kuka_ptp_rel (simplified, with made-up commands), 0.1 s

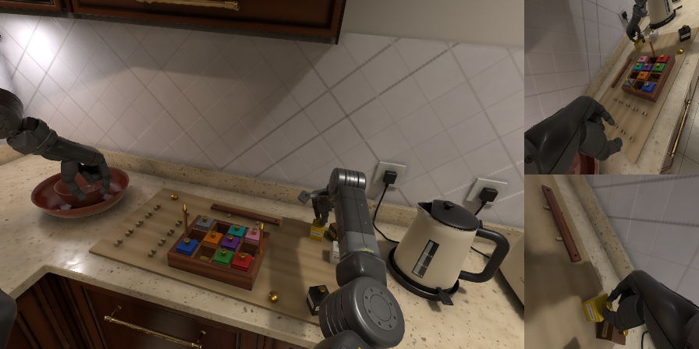R joints 92 22 -64 36 72 -66 -23, 733 -258 80, 9 -15 -98, 87 50 0, 4, tips 15 33 125, 16 60 126, 6 43 74, -10 40 66, -22 39 60. L joints 115 65 -77 107 100 -83 17, 442 261 224, 0 0 -100, -87 50 0, 14, tips 15 -26 124, 15 -68 125, 7 -43 74, -10 -40 66, -22 -39 59. Torso joints 273. Base. Camera 46 -227 588, 85 20 -49, 28 -96 8

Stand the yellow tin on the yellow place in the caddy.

R: PTP_REL {A1 0.02, A2 -0.08, A3 0.01, A4 -0.19, A5 0.02, A6 0.03, A7 -0.12}
R: GRIP(0.0)
R: SET_thumb({thumb_x 0.8, thumb_y 2.7, thumb_z -1.7})
R: SET_index({index_x 0.8, index_y -2.8, index_z -2.4})
R: SET_middle({middle_x 0.0, middle_y 0.0, middle_z -1.0})
R: SET_little({little_x 0.4, little_y 0.5, little_z -1.0})
L: GRIP(14.7)
